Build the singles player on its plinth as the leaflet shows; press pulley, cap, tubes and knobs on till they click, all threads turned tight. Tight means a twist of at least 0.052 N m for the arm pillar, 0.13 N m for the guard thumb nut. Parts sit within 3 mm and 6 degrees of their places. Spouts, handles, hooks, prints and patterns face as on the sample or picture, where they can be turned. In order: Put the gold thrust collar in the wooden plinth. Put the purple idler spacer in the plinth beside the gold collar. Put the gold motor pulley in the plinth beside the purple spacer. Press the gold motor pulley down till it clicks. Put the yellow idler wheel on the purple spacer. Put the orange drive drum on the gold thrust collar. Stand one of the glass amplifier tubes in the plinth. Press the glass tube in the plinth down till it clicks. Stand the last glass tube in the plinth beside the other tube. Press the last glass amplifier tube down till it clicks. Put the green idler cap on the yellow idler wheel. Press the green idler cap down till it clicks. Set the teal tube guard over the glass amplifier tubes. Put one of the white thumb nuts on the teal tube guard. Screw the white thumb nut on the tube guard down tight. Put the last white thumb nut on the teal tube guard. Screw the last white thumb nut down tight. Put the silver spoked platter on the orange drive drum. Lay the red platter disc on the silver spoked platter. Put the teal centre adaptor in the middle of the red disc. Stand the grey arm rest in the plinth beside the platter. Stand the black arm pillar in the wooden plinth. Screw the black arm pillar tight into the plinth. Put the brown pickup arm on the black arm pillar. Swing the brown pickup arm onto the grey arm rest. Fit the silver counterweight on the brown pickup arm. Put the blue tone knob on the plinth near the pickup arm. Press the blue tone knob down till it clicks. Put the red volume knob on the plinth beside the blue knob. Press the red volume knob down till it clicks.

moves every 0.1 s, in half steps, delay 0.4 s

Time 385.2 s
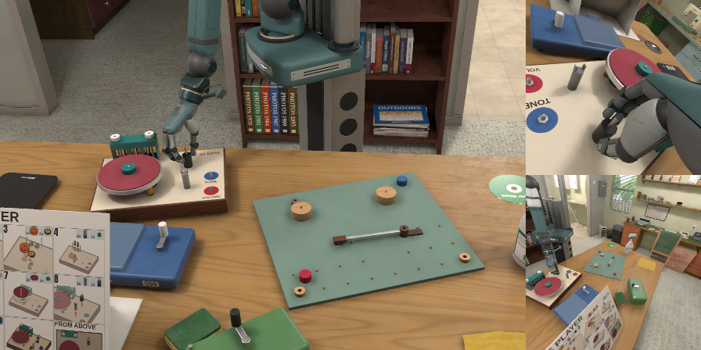C535 R435715577513597482419500441029t512525624i524568625m507569625e468582632

R518442490500494500500
R540452478502486502500
R566474464503476504500
R584494452503470504500
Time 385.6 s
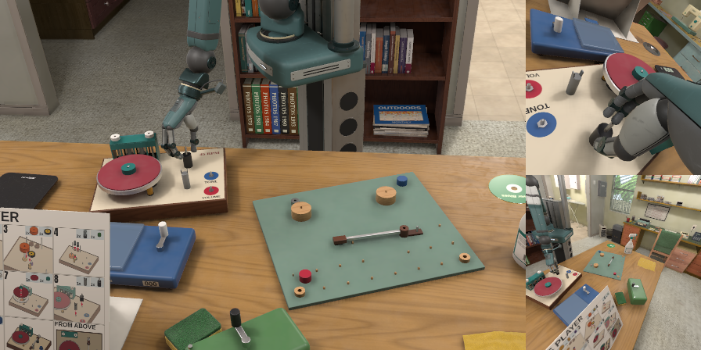C535 R435710577513597482419500441029t515525625i524568625m507569625e470580634

R593506446503468504500
R597512446503468504500
R599512445503468504500
R599514445503468504500
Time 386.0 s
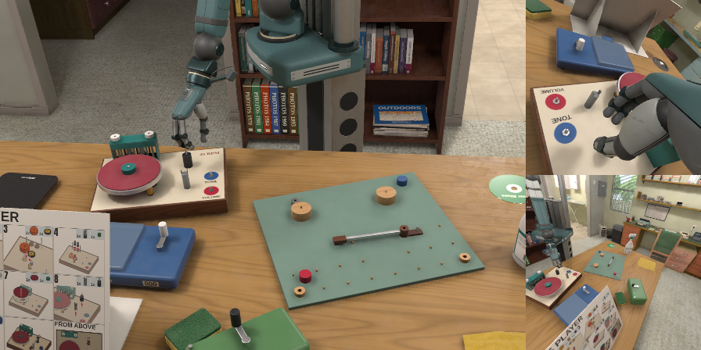C535 R448702571514598486430499429029t515525625i524568625m507569625e480574638

R601514445501468504500
R601514447501468504500
R601512447501470504500
R601514447501470504500
